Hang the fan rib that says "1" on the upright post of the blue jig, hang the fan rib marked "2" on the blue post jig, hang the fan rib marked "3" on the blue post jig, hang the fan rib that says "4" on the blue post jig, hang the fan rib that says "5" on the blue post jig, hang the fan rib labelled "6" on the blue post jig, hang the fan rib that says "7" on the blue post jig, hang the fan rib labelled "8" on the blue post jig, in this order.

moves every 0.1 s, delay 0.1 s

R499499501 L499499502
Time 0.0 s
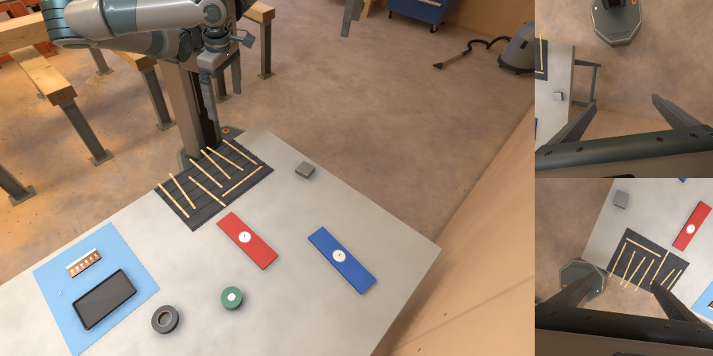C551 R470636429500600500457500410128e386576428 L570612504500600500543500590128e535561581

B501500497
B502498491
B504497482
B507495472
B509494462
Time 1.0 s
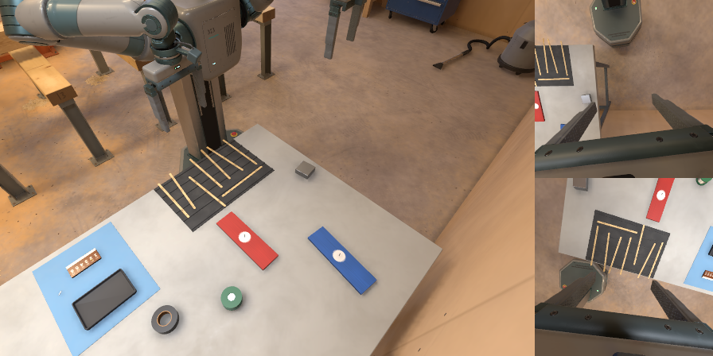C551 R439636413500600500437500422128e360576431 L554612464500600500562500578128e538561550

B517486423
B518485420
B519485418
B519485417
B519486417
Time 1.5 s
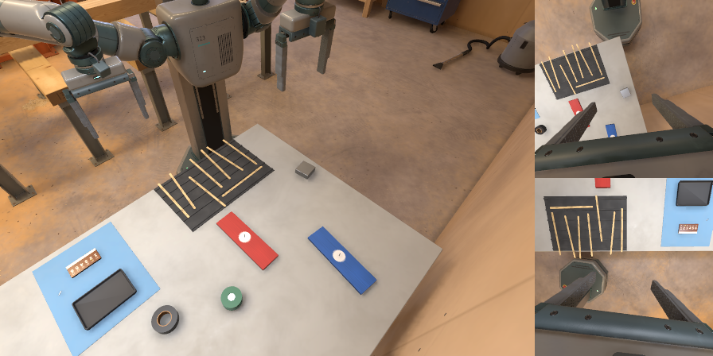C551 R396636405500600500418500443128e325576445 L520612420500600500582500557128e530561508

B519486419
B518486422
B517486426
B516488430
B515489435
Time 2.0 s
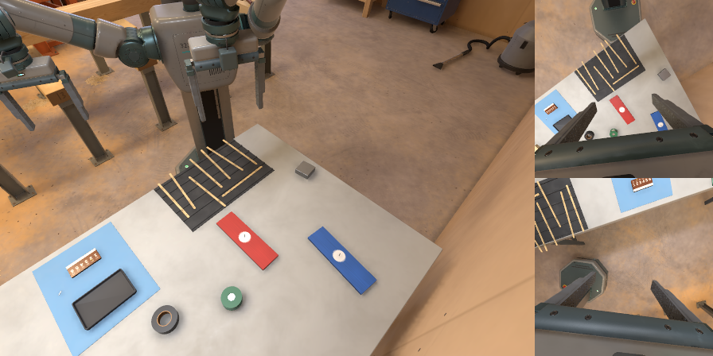C551 R352636409500600500405500469128e296576468 L476612388500600500595500531128e510561469

B514490442
B512491450
B510493459
B508495467
B506496476
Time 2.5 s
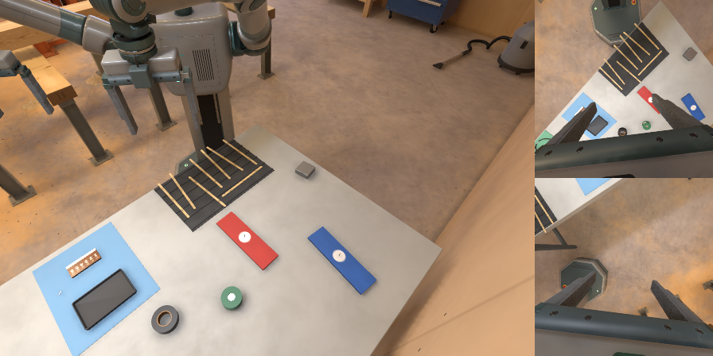C551 R325636419501600500401501488128e280576489 L442612375500600500599500512128e490561446

B503497486
hold
hold
hold
hold
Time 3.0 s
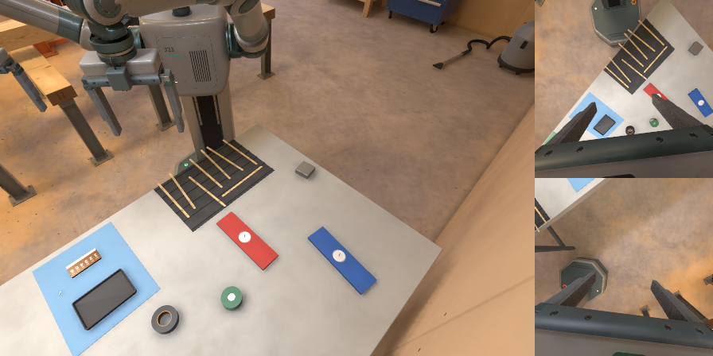C551 R320636421500600500400500491128e277576494 L436612373500600500600500509128e485561442

hold
hold
hold
hold
L505502503
L508506505500499500500
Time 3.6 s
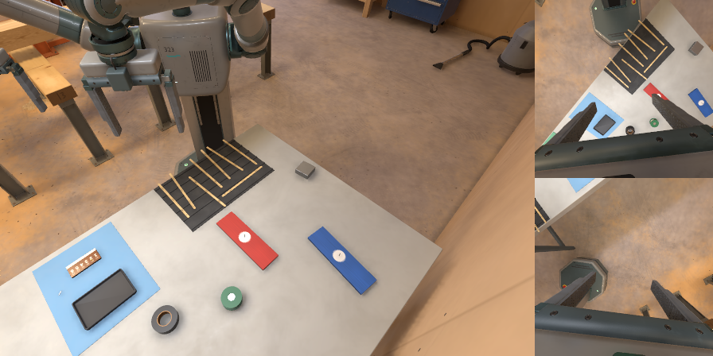C551 R320636421500600500400500491128e277576494 L436612373500600500600500509128e484561442

L514513509500498500500
L520519512500496500500
L526526515500495500500
L532532518500493500500
L536538521500491500500e543496510
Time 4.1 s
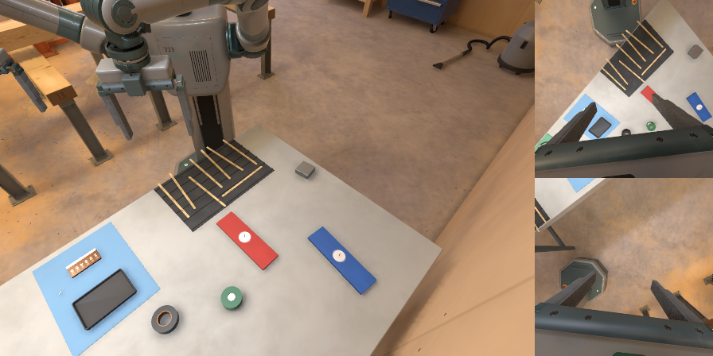C551 R320636421500600500400500491128e277576494 L441617376500600500599500512128e493559443

L540542523500490500500e544496512
L541545524500489500500e544500511
L541547524501487500500e549510505
L540549523501486500500e547514503
L540550523501485500500e548520500
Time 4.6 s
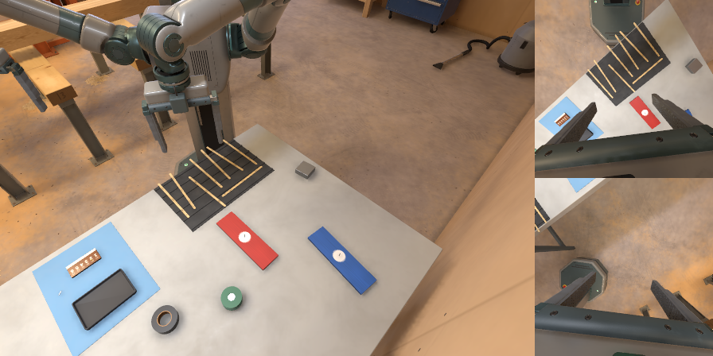C551 R320636421500600500400500491128e277576494 L456634384501600500597499525128e511558448

L538551522500484499500e545522500
L537552522500483499500e542523500
L534553520500481500500e540528497
L531555519501480500500e539535494
L527554516501480500500e535537492
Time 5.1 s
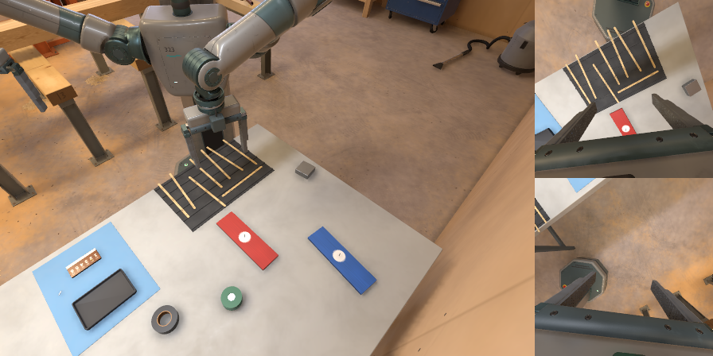C551 R320636421500600500400500491128e277576494 L470655392501600500589499546128e529566449

L522552513500481500500e527534492
L516545510500484500500e520531491
L511538508500487500500e515529490
L507529506500490500500e510524491
L504522503500493500500e505517492
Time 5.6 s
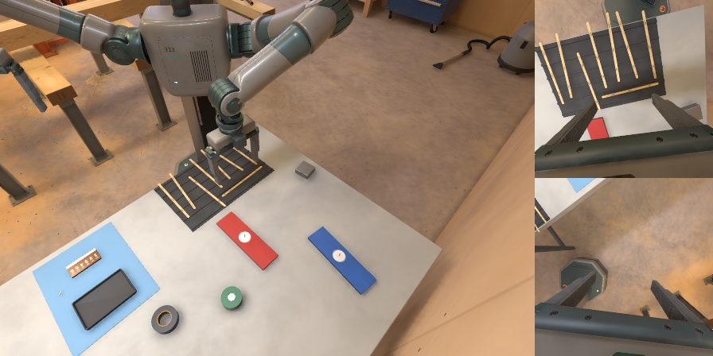C551 R320636421500600500400500491128e277577494 L478673396501600501576498565128e540579446

L503514502500495500500e501511494
L502508501
hold
hold
hold
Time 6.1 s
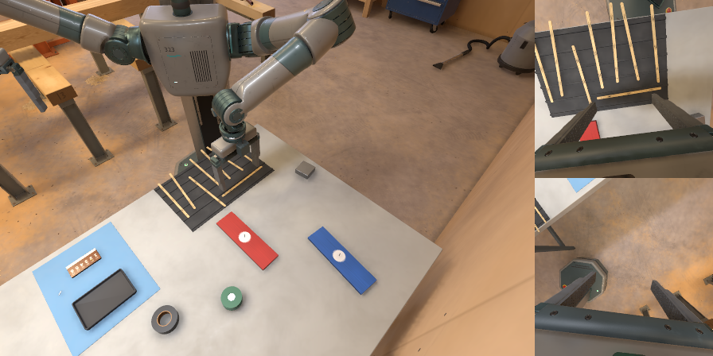C551 R320636421500600500400500491128e277576494 L479680397501600502570498571128e542583445

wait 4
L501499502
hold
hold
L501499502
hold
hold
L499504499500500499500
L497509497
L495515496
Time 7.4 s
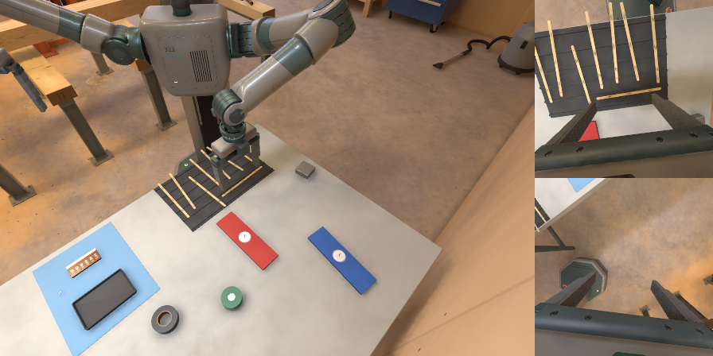C551 R320636421500600500400500491128e277576494 L479681397502600502570498571128e542583445

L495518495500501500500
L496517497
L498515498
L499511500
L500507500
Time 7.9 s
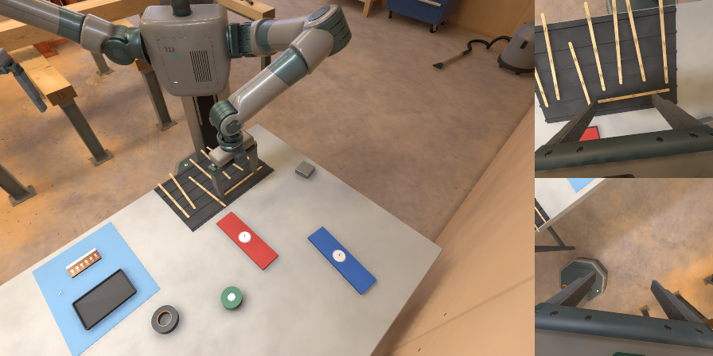C551 R320636421500600500400500491128e277576494 L478688395502600502571497571128e539587441

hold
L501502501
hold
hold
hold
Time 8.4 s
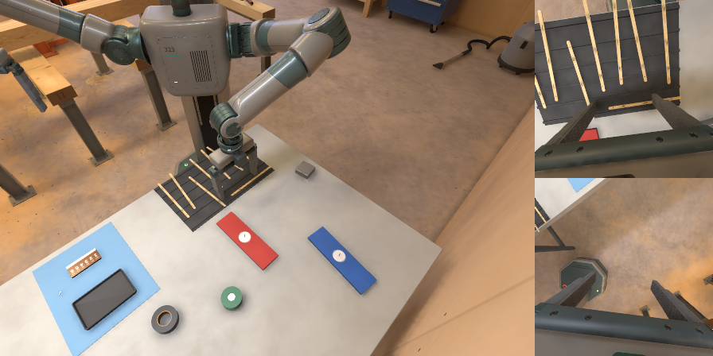C551 R320636421500600500400500491128e277576494 L477689395502600502571497571128e539588440

L503499501
L506500502
L508501504
L509502507
L508503507
L507503506e507508501
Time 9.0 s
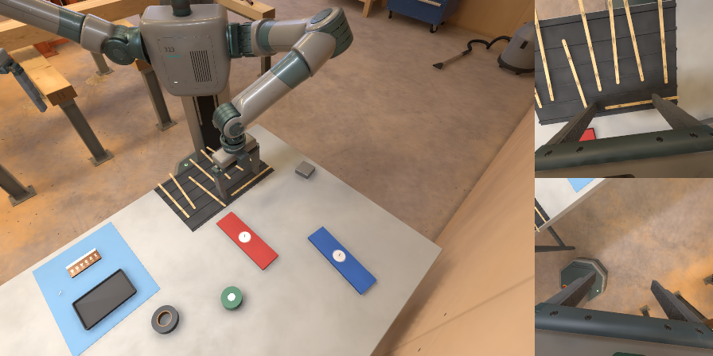C551 R320636421500600500400500491128e277576494 L479690396502600502571497571128e541588441

L504504504e507511499
L502504503e506514497
hold
L501501501
hold
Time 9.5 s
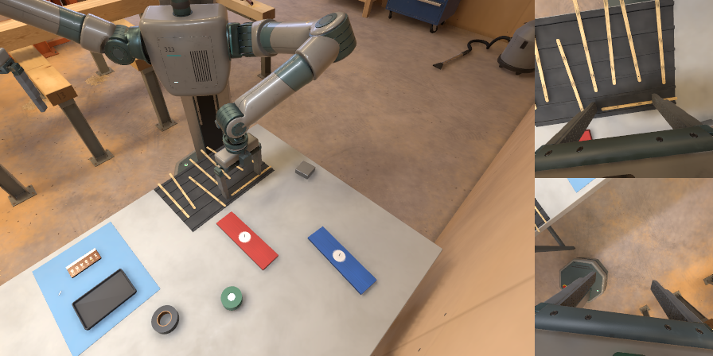C551 R320636421500600500400500491128e277576494 L481691397502600501571498571128e544591442

hold
L502500502
L503499502
L505499504
L507499505
L507499506
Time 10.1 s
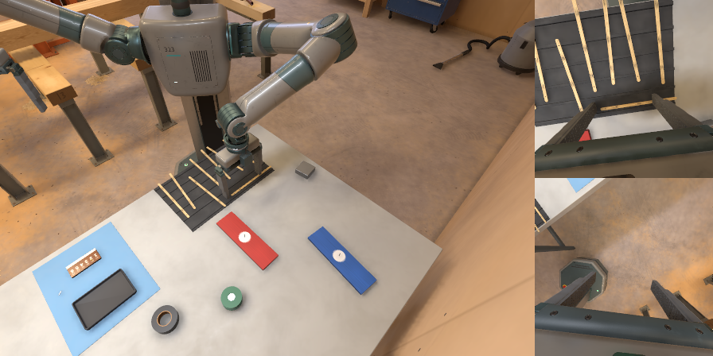C551 R320636421500600500400500491128e277576494 L481691398502600502571498571128e545592442

L507499506
L508500508
L509500509
L511500511
L513500513
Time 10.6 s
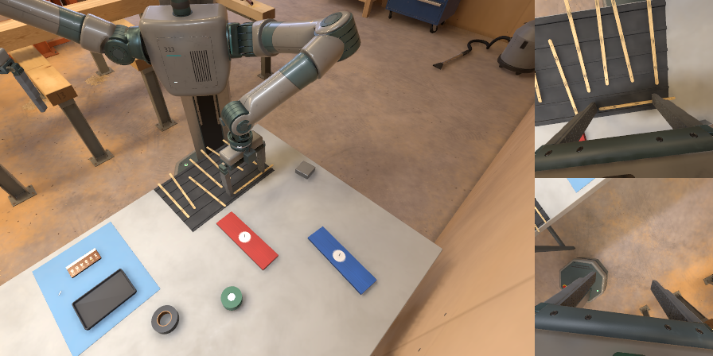C551 R320636421500600500400500491128e277576494 L484691400502600502571498571128e547591444

L514500513
L514499514
L513499514
L513499514
L513499513
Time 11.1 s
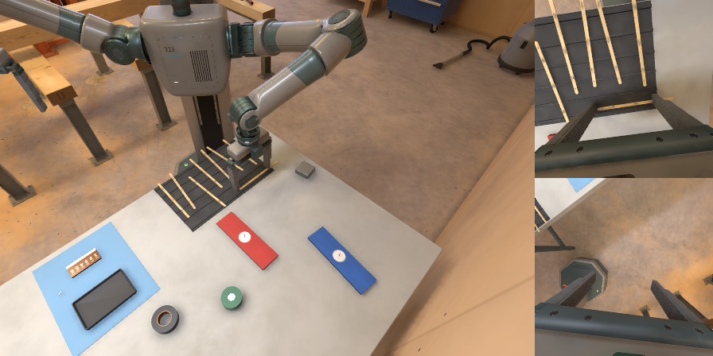C551 R320636421500600500400500491128e277576494 L489691405502600501571498571128e553592448

L513500513
L513500514
L513500514e515507511
L514500514e516510511
L514500514e517512511
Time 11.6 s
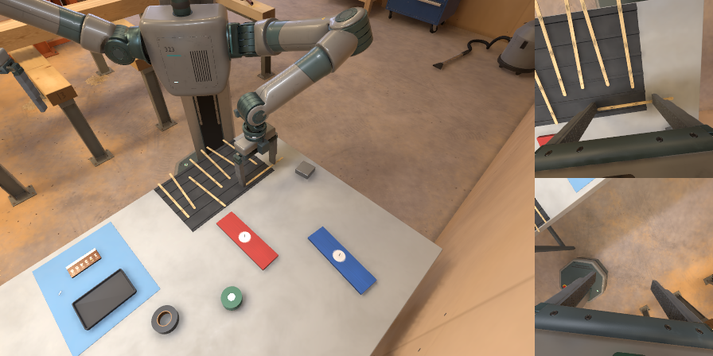C551 R320636421500600500400500491128e277576494 L494691410502600501571498571128e558592453

L514500513
L513500513
L512500512
L511499511
L509499509
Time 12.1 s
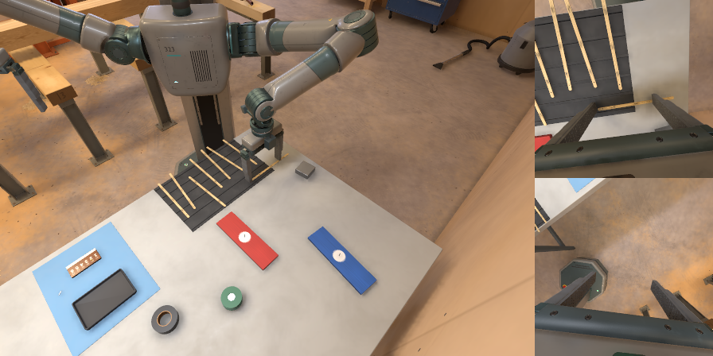C551 R320636421500600500400500491128e277576494 L498691415502600501571498571128e564596458

L507499507
hold
hold
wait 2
L499499500
L499498499
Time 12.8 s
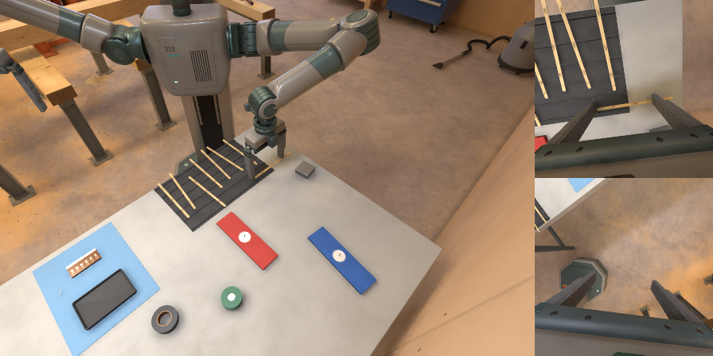C551 R320636421500600500400500491128e277576494 L500691416502600502571497571128e566596460

L499493499
L499489500500499500497
L501486501500492500500
L502486503500484501497
L504488504499474501497
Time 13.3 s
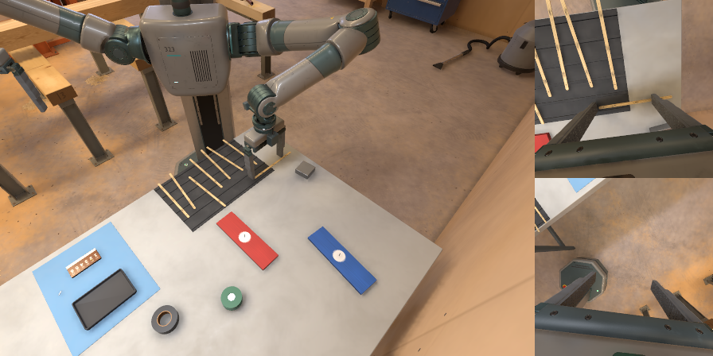C551 R320636421500600500400500491128e277576494 L500689416502600502569497572125e566595460

L505491504499466501497e502493508
L506494505499460500497e503494508
L506496505500455500497e507504507
L507498506500453500497
L507498505499452500497
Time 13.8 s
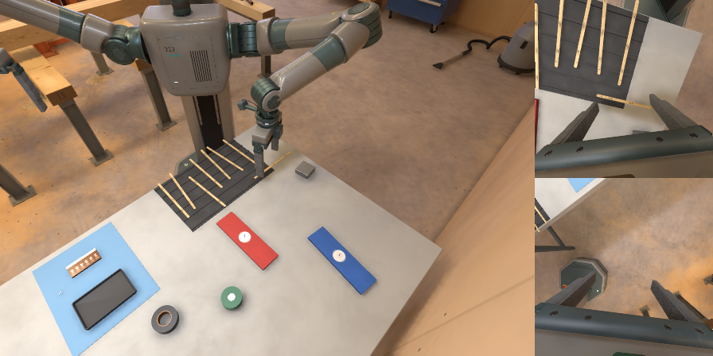C551 R320636421500600500400500491128e277576494 L502685417501600502531498595118e568593464

L507499505499452500497
L507499505499452500497
L507499505499454500497
L506499505499458500497e507508506
L506499504499464500497
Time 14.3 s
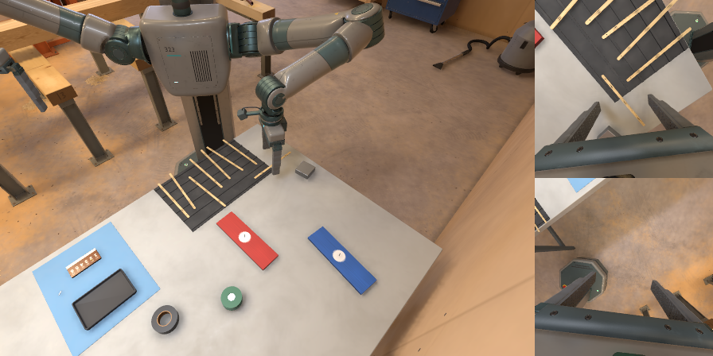C551 R320636421500600500400500491128e277576494 L504685419500600501467499594110e571595467

L505500504500470500497
L504500503500477500497
L502500503500483500497
L502499502500489499497
L501499501500493499497
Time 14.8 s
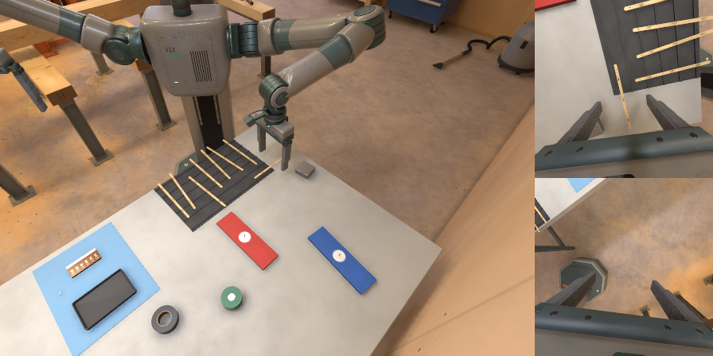C551 R321636421500600500400500491128e277577494 L506685420499600500433499574103e573597469

L501499501500497500497
L500499501500499500497
L500499501500500500497
L500499501499500500497
L500499501499500500497
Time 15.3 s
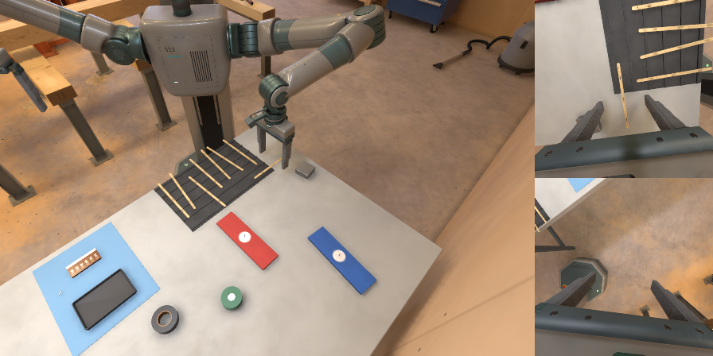C551 R320636421500600500400500491128e277576494 L506685420500600500428500570095e573596469

L500499501500500500497
L501499501500500500497
L501500501500500500497
L501500501500500500497
L500500501500500500497
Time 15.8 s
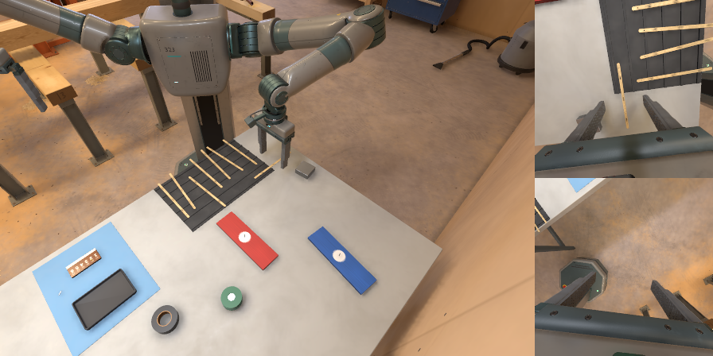C551 R320636421500600500400500491128e277576494 L506685420500600500428500570088e573596469

L500499501500500500497
L500499501500500500497
L500499501500500500497
L500499501500500500497
L500499501500500500497
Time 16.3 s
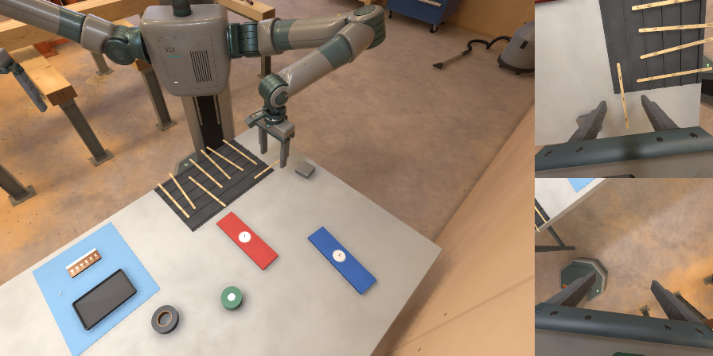C551 R320636421500600500400500491128e277577494 L506685420500600500428500570080e573596469

L500499501500500500497
L501499501500500500497
L501500501500500500497
L501500501500500500497
L500500501500500500497
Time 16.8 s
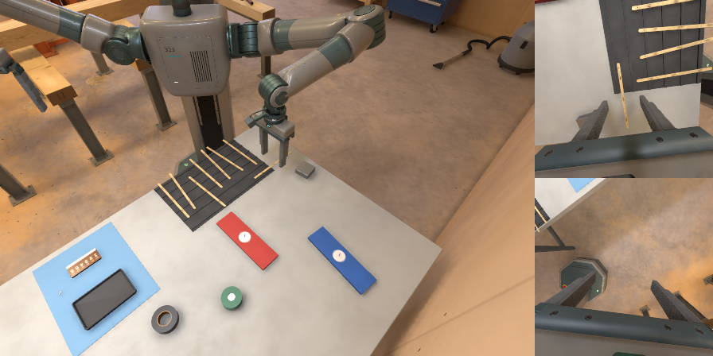C551 R320636421500600500400500491128e277577494 L506685420500600500428500570073e573596469

L500499501499500500497
L500499501499500500497
L500499501500500500497
L500499501500500500497
L500499501500500500497
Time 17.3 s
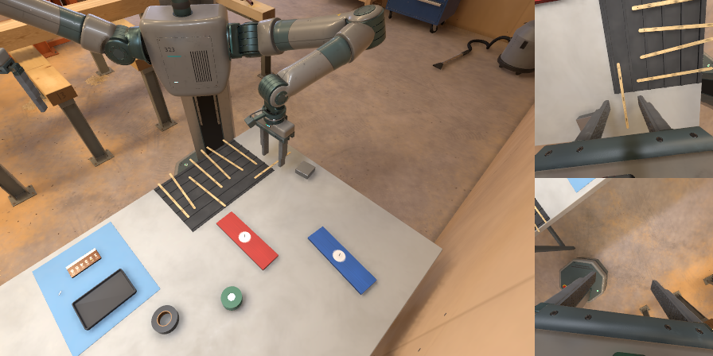C551 R320636421500600500400500491128e277577494 L506685420500600500428500570065e573596469

L500499501500500500497
L501499501500500501497
L501499501500500501497
L501500501500500500497
L500500501500500500497
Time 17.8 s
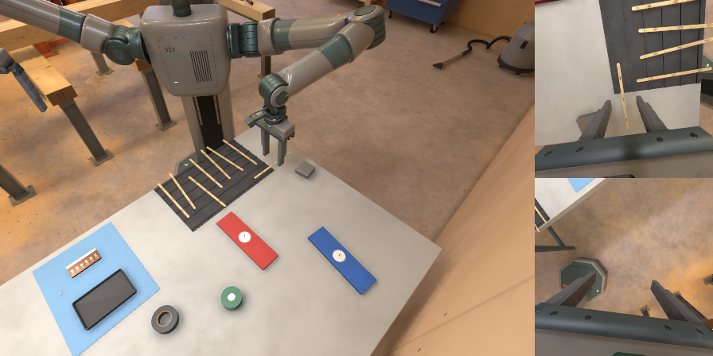C551 R320636421500600500400500491128e277577494 L506685420500600500428500570058e573597469

L500500501500500500497
L500499501500500500497
L500499501500500500497
L501499501500500500497
L500499501500500500497
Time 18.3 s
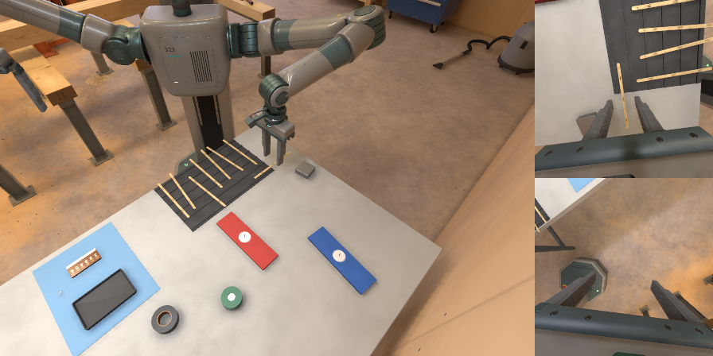C551 R320636421500600500400500491128e277577494 L506685420500600500428500570050e573597469

L500499501500500500497
L500500501500500500497
L501500501500500500497
L501500501499500500497
L501499501499500500497
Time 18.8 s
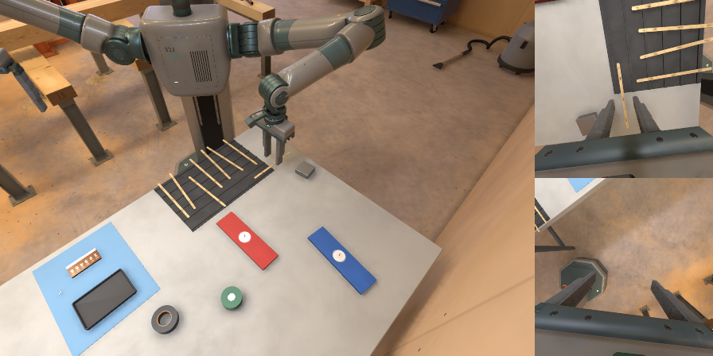C551 R320636421500600500400500491128e277577494 L506685420500600500428500570043e573597469

L500499501500500500497
L500499501500500500497
L500500501500500500477
L500502501
L500505501499501501500
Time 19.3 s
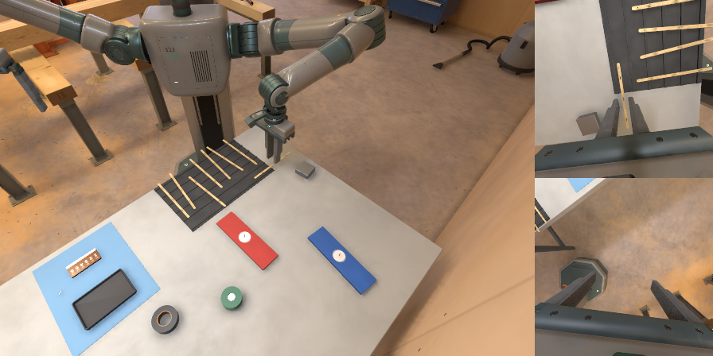C551 R320636421500600500400500491128e277577494 L506685420500600500428500570015e573597469

L500509500
L501511500
L501512500499500501500e501504498
L501511500
L500510501
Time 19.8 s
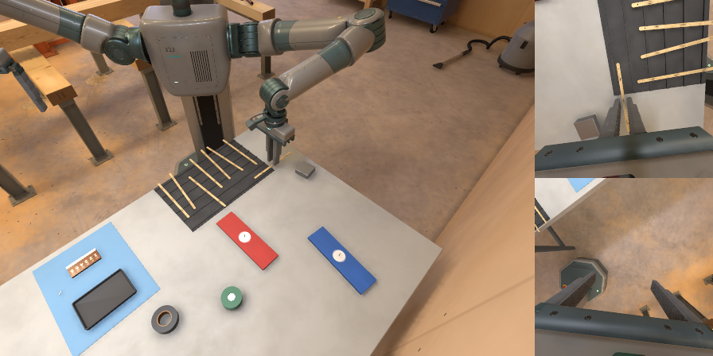C551 R320636421500600500400500491128e277576494 L506688420499600499429500570015e573599469

L500508501
L500506501
L500504501
hold
hold
